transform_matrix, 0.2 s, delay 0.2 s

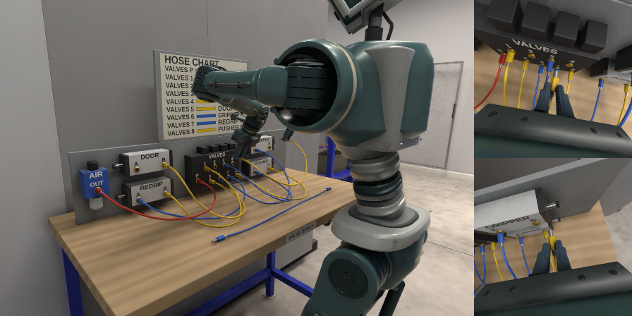R 544 -357 207, 50 0 -87, 0 -100 0, 13. L 541 -50 165, 49 0 -87, 0 -100 0, 13. Base. Camera -284 721 397, 72 -66 -21, -68 -73 1
right matrix: 0.866 -0.002 0.499 0.544 -0.001 -1.000 -0.003 -0.357 0.499 0.002 -0.866 0.207; gripper: 0.013
left matrix: 0.869 0.004 0.494 0.541 0.004 -1.000 0.002 -0.050 0.494 0.000 -0.869 0.165; gripper: 0.013
base: 0.000 0.000 0.000

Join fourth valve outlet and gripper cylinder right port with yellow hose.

right matrix: 0.867 -0.002 0.499 0.550 0.000 -1.000 -0.002 -0.343 0.499 0.002 -0.867 0.191; gripper: 0.000
left matrix: 0.869 0.004 0.494 0.547 0.004 -1.000 0.002 -0.064 0.494 0.000 -0.869 0.150; gripper: 0.000
